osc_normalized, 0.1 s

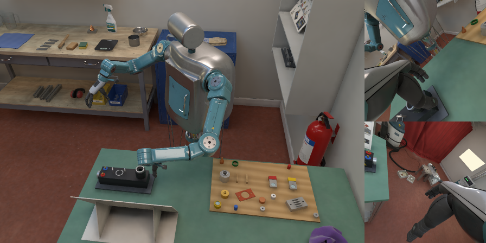R 472 -315 249, 0 0 -100, 100 0 0, 96, tips 15 -12 123, 21 106 124, 4 106 125. L 421 252 152, 0 0 -100, 68 73 1, 55, tips 15 -11 125, 24 -81 125, 6 -81 125. Base. Camera 866 1157 1283, -43 -64 -64, -83 56 -1

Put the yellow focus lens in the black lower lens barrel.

[0.000, 0.000, 0.000, 0.000, 0.000, 0.000, -1.00, 0.000, 0.000, 0.000, 0.000, 0.000, 0.000, 0.000, 0.000, 0.000, -0.085, 0.122, -0.019, 0.002, 0.003, 0.026, -0.14, 0.000, 0.000, 0.000, 0.000, 0.000, 0.000, 0.000, 0.000, 0.000, 0.000, 0.000, 0.000]
